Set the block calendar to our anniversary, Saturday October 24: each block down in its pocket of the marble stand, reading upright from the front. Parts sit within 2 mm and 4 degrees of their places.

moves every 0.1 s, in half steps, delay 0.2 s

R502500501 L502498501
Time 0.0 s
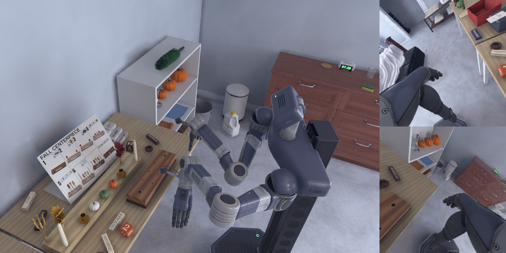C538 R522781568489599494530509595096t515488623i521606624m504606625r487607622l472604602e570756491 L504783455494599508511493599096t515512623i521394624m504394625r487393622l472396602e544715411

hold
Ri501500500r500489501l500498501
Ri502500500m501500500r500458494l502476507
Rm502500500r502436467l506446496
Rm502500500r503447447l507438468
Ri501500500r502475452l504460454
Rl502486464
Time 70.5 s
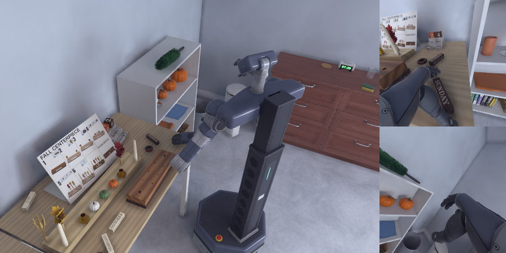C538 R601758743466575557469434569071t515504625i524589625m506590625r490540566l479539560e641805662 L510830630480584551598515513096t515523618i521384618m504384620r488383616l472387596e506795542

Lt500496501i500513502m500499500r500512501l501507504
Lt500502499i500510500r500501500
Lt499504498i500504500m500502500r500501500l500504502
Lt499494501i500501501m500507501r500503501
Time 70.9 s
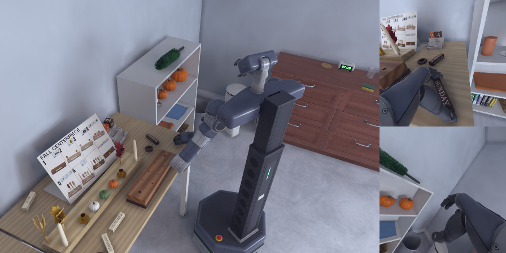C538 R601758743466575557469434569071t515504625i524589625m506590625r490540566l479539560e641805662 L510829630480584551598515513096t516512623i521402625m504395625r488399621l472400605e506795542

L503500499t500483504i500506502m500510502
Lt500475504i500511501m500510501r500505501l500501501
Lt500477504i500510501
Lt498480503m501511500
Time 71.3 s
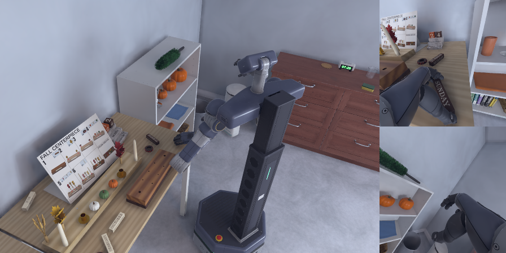C538 R601758743466575557469434569071t515504625i524589625m506590625r490540566l479539560e641805662 L510829630480584551598515513095t516512622i521407626m504397625r487399621l472404606e506795543

Lm501514501r501508501
Lt497482502
Lt496482502i500499500
L501490498
L501474498
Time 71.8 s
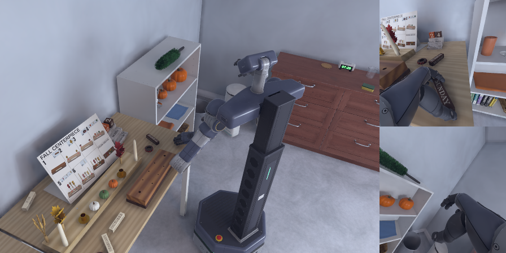C538 R601758743466575557469434569071t515504625i524589625m506590625r490540566l479539560e641805662 L510830630480584551598515513088t517509623i521416627m503395625r487398621l472405607e506795543

L487460499500496504500i500501500m502513501
L466454499498490510500
L444456499496484516500
L423464499496478520500
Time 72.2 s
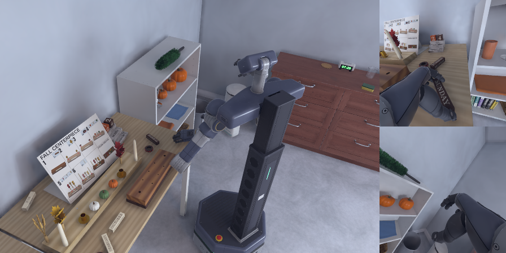C538 R601758743466575557469434569071t515504625i524589625m506590625r490540566l479539560e641805662 L508823630477584550597517516088t516509623i521416627m503395625r487398621l472405607e506796543

L409474500498476521500t496482503
L408478499498474521500
L408482499501472518500
L406486498504470517500
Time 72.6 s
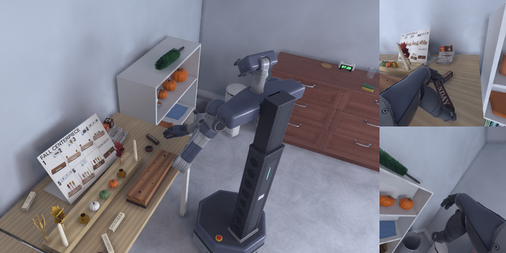C538 R601758743466575557469434569071t515504625i524589625m506590625r490540566l479539560e641805662 L490816630458581542590531530089t515509623i521416627m504395625r487398621l472405607e508798545

L406490498505470515500
L403490499505470513500e492504531
L403492499509470510500e483496536
L403494499511470509500e478492538
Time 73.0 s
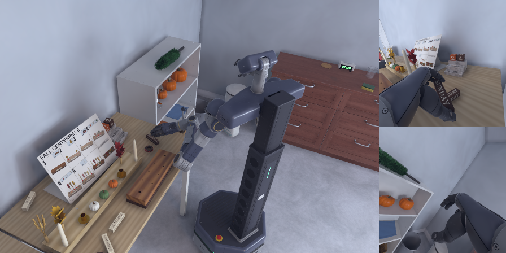C538 R601758743466575557469434569071t515504625i524589625m506590625r490540566l479539560e641805662 L468813630441574532577539550089t514510623i521416627m504395625r487397621l472405607e510800550

L403498499513470505500e474488543
L401498499514472503500e468484545
L400500500514472502500e466478547
L400502500515472500500t498482502e464472552
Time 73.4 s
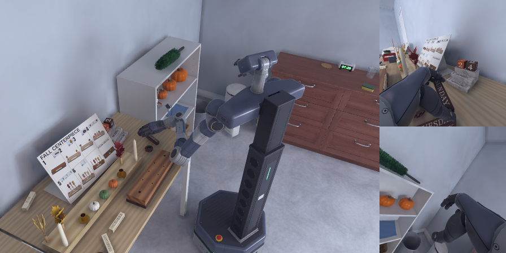C538 R601758743466575557469434569071t515504625i524589625m506590625r490540566l479539560e641805662 L446813629432569523562538569089t514510623i521416627m504395625r487397621l472405607e505799558

L403506499517472496500e465468553
L405510500517474494500e467464555
L416516500517476494500e470464553
L432520498515480495500
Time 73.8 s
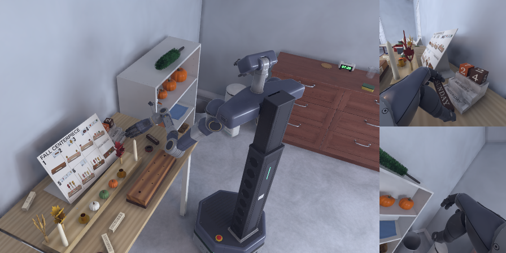C538 R601758743466575557469434569071t515504625i524589625m506590625r490540566l479539560e641805662 L424814629429569516546528584088t515509623i521416627m504395625r487397621l472405607e498793569

L453524498510486496500
L477524499
L492518499503498499500
Lt499483503m500514501r501509502
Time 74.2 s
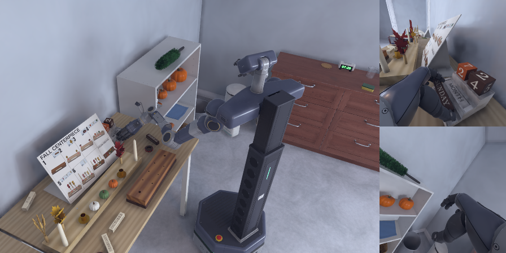C538 R601758743466575557469434569071t515504625i524589625m506590625r490540566l479539560e641805662 L411820629430570512535519592088t515509623i521416627m504395625r487397621l472405607e493787579

hold
hold
Lt499483503m501512501r501507501
hold
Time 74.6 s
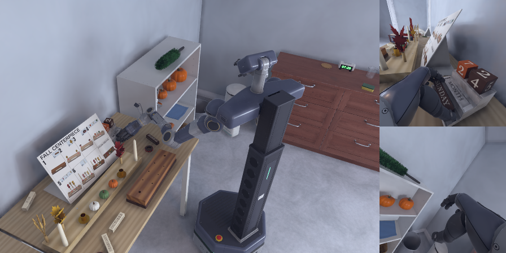C538 R601758743466575557469434569071t515504625i524589625m506590625r490540566l479539560e641805662 L410822629430570513535518592089t515510623i521416627m503396625r487398621l472405607e493787580

hold
L503498499
hold
L503498499
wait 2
L501502498502498501500t497483503
L500504500
L500506500502498501500
L500506500
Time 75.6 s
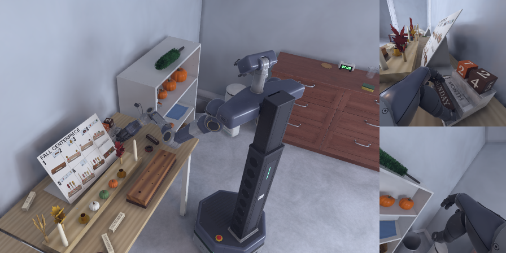C538 R601758743466575557469434569071t515504625i524589625m506590625r490540566l479539560e641805662 L410822629430570513534518592089t515510623i521416627m503396625r487398621l472405607e493787580

L503506499500498500500
L503504499t498484502
L501504498
L501504498
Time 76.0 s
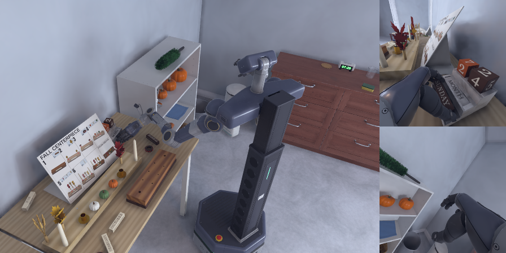C538 R601758743466575557469434569071t515504625i524589625m506590625r490540566l479539560e641805662 L410823629429570512533517593089t515510623i521416627m503396625r487398621l472405607e494787582

L503504499t498478504i500506498m501518500l500504502
L503502497r501508502l500505502
L503500497
Li499499500m501519500
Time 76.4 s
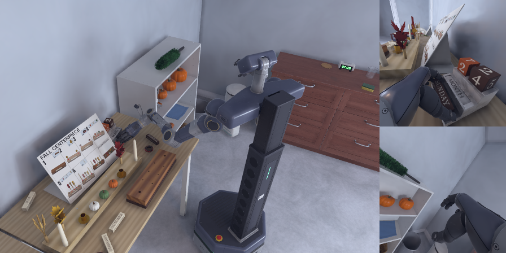C538 R601758743466575557469434569071t515504625i524589625m506590625r490540566l479539560e641805662 L410825629429570512532517593088t515510623i521418627m503396625r487398621l472405607e494787582

hold
hold
Lt499489503m501509501r501503501
Lt499500500i500501500m500501500r500501500
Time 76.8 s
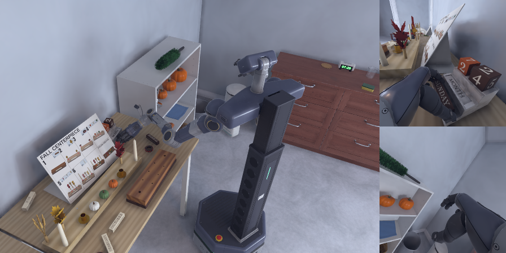C538 R601758743466575557469434569071t515504625i524589625m506590625r490540566l479539560e641805662 L410825629429570512533517593087t515510623i521420626m503396625r487398622l472409609e494787582

Lt500501500i500499500m500499500r500499500l500498499
Lt500501500i500498500m500498500r500497500l500497499
Lt500502500i500496500m500497499r500496500l500496498
Lt500504498i500487499m500493496r500492497l500491496
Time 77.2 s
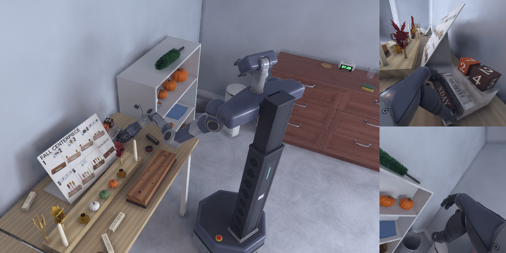C538 R601758743466575557469434569071t515504625i524589625m506590625r490540566l479539560e641805662 L410825629429570512533517593091t515513623i521420626m503394625r487396622l472409608e494787582

Lt499513493i500469496m501486491r500485491l500486492
Lt504519487i500461489m501484489r500482488l500480487
Lt499515490i500474490r500488491
Lt498503497i500490494m500496498r500497497
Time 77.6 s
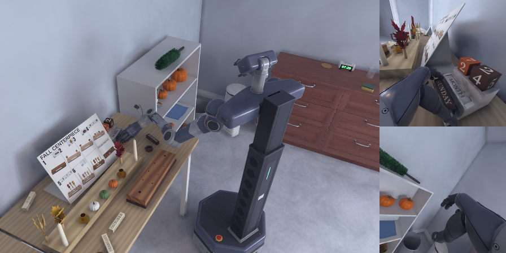C538 R601758743466575557469434569071t515504625i524589625m506590625r490540566l479539560e641805662 L410825629430570512533517593096t515521619i521398625m504384619r487385617l473399604e494787582

L503488499t497496502m500503502r500503502
L508472497t499495503m500505504r500504503
L511452494498498499500t501496502i500501500l499496497
L511434489492496499500
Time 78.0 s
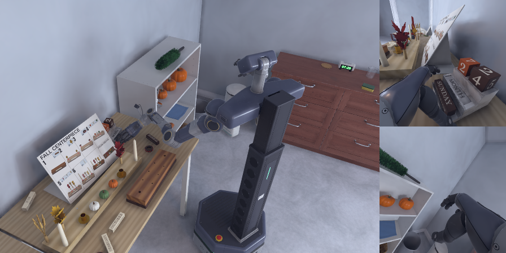C538 R601758743466575557469434569071t515504625i524589625m506590625r490540566l479539560e641805662 L411823629429570512533517593096t514528614i521381616m504378615r487379612l473389597e494787582

L508418481486496498500l499496497e478474495
L506408474482494497500l499497497
L507404466481492494500t500497502i500505503m500505503r500504503l499504503
L507406455481492494500t500496503
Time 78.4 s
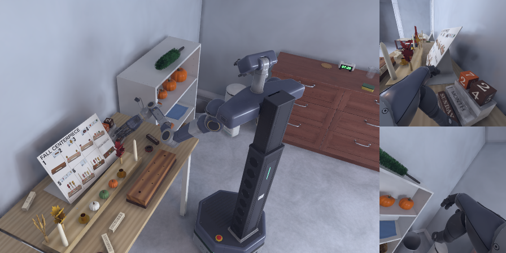C538 R601758743466575557469434569071t515504625i524589625m506590625r490540566l479539560e641805662 L412808626430571505530524592096t515525615i521382616m504381617r487380613l472385594e491785579

L509410447481494494500t500496503i500505503m500505503r500504503
L508416438480494492500t500497502r500503502e474468468
L509424430480494490500t500498501i500499499m500499500e474466463
L509430426482494491500t500496501i500502501m500501500e495496474
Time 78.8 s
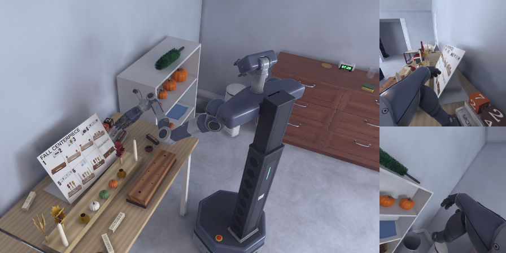C538 R601758743466575557469434569071t515504625i524589625m506590625r490540566l479539560e641805662 L414788615434574490527536589096t515521618i521387619m504386621r487384616l472392600e486779576

L508436421483494489500t500501500i500500501m500501501e517528490
L509444413483492489500t500496501i500502501m500503501e522536494
L511452409484492487500t500489503i500505502m500504501e516526487
L510458407484494487500t500500499i500500499m500499500e510516476
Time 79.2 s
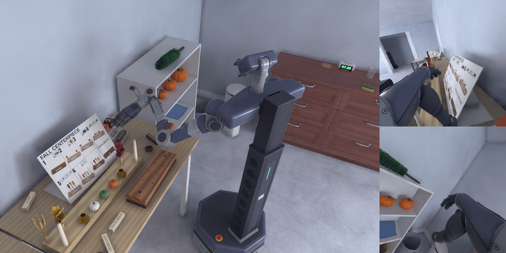C538 R601758743466575557469434569071t515504625i524589625m506590625r490540566l479539560e641805662 L416773598441578478527545585096t515519619i521387620m504387621r487386617l472392600e485778570

L509464404485494485500t500504499i500498500m500498500e511514474
L508470400485494483500t500507498i500497499e514520482
L508476400487494484500e519524490
L508482400488496482500e521526496
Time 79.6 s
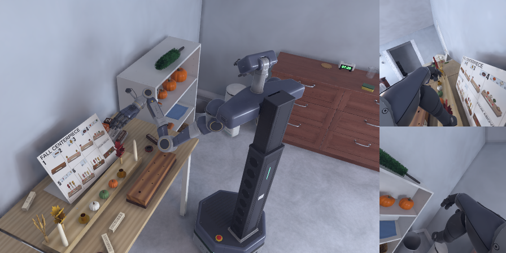C538 R601758743466575557469434569071t515504625i524589625m506590625r490540566l479539560e641805662 L418765577451581466529551581096t515518619i521387620m504387622r487386617l472392600e488782565

L509488398490496483500e520524499
L510496396490494481500e516518492
L510500396490494481500
L510506396493496480500
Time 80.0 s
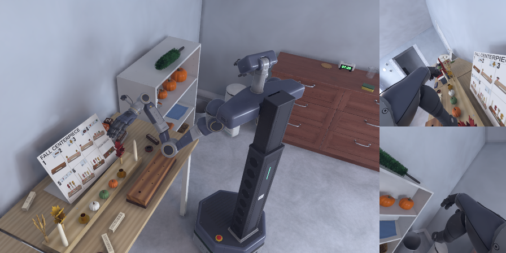C538 R601758743466575557469434569071t515504625i524589625m506590625r490540566l479539560e641805662 L421761555464583458534553578096t515519619i521387620m504386622r487386617l472392600e492787563

L509512398498496480500
L508518400498496480500
L508524400498496480500
L508532402501496481500
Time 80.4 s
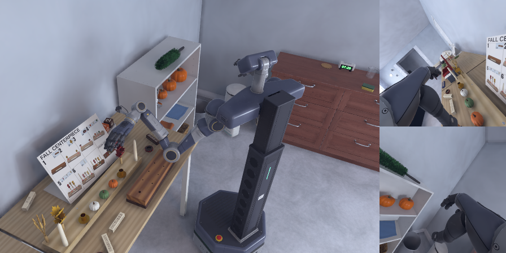C538 R601758743466575557469434569071t515504625i524589625m506590625r490540566l479539560e641805662 L423764532479586454540550577096t515519619i521387620m504386622r487386617l472392600e494789556

L507538403504496480500e511502461
L508544406504498480500
L508550411506498481500
L509556415508498481500
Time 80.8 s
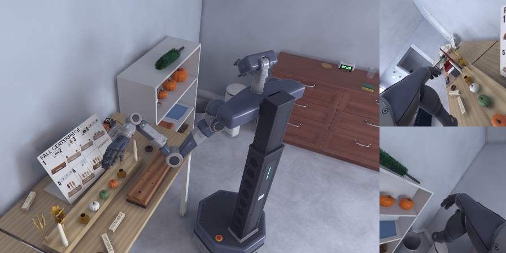C538 R601758743466575557469434569071t515504625i524589625m506590625r490540566l479539560e641805662 L425772510495589455545542578096t515519619i521387620m504386622r487386617l472392600e497789548

L507562419509498482500
L507570425511498483500
L506576431515498485500
L508582438516498487500
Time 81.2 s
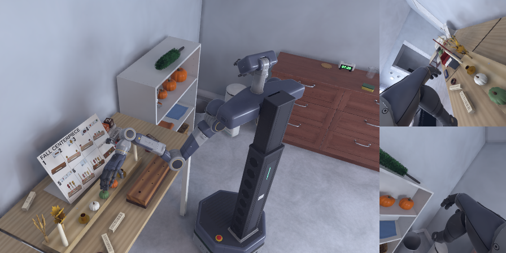C538 R601758743466575557469434569071t515504625i524589625m506590625r490540566l479539560e641805662 L426785492509592461549530582096t515519619i521387620m504386622r487386617l472392600e499789542

L507584447515498489500
L507588455516500492500
L505582465517500494500
L505572476516500498500e505496487
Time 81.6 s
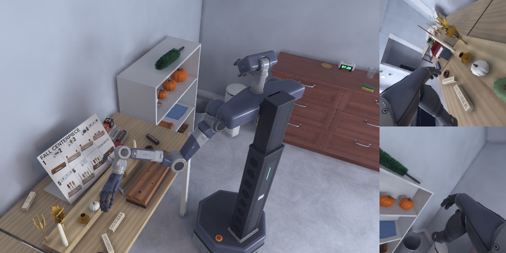C538 R601758743466575557469434569071t515504625i524589625m506590625r490540566l479539560e641805662 L428804480519594473551514585096t515519619i521387620m504386622r487386617l472392600e500789539

L503556486512500498500e506498490
L504542491509500499500
L502524494
hold
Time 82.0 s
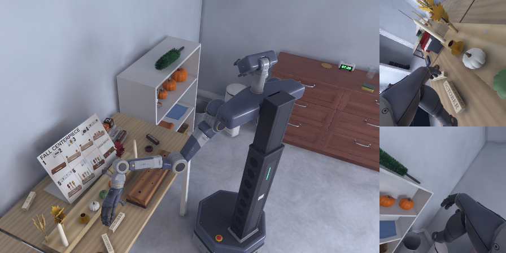C538 R601758743466575557469434569071t515504625i524589625m506590625r490540566l479539560e641805662 L428819475523596483551503586096t515519619i521387620m504386622r487386617l472392600e501788536

hold
hold
hold
L504510500
L504520500
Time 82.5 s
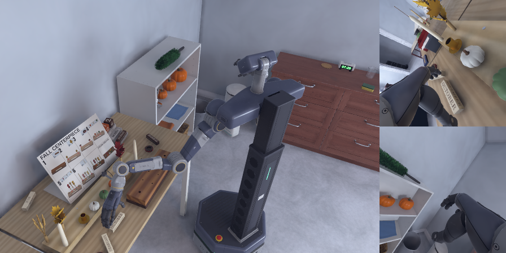C538 R601758743466575557469434569071t515504625i524589625m506590625r490540566l479539560e641805662 L428821475522596484551502586096t515519619i521387620m504386622r487386617l472392600e502788536

L504528500
L503528497
L503524499
L503518499501502503500
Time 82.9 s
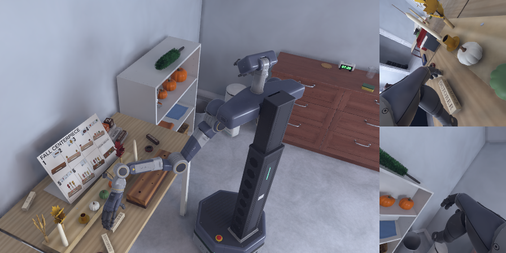C538 R601758743466575557469434569071t515504625i524589625m506590625r490540566l479539560e641805662 L429825475522596484551502586096t515519619i521387620m504386622r487386617l472392600e502789537

L502514501
L503508499500500500500
L503504499
hold
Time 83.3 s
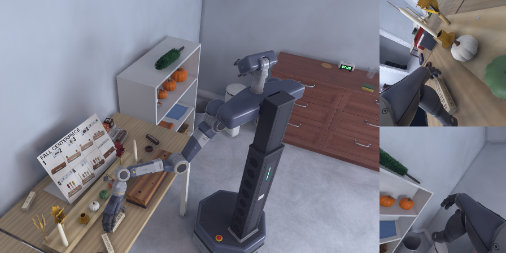C538 R601758743466575557469434569071t515504625i524589625m506590625r490540566l479539560e641805662 L429830475521597485552502586096t515519619i521387620m504386622r487386617l472392600e503790537

L502498501
Lt500496502i500503502m500505502r500504502l500506504
Lt500489505i500511505m500513504r500511504l500512507
Li500511505r500511504
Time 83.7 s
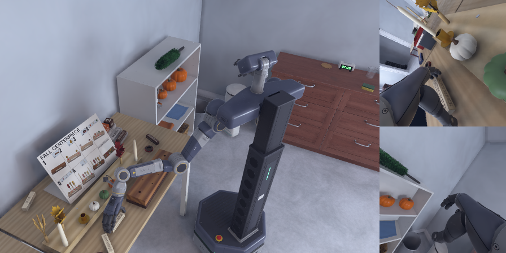C538 R601758743466575557469434569071t515504625i524589625m506590625r490540566l479539560e641805662 L429831475522596484551502586096t515519619i521387620m504386622r487386617l472392600e503790537

Lt500491504i500511504m500511502r500510502l500509504
Lt500504498i500508501m500502500r500511501l500504502
Li500513500m500501500r500501500l500503501
Ll500503501
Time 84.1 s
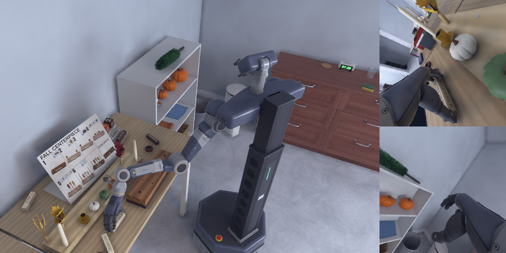C538 R601758743466575557469434569071t515504625i524589625m506590625r490540566l479539560e641805662 L429831475522596484551502586096t515514622i521400626m504396625r487397621l472406607e503790537

Lt500483506i500499501m500502501r500501500l500497499
Lt500474508i500499502m500505501
Lt501469507i500503502m500507501r500504501
Lt500475505m500511501r501508502
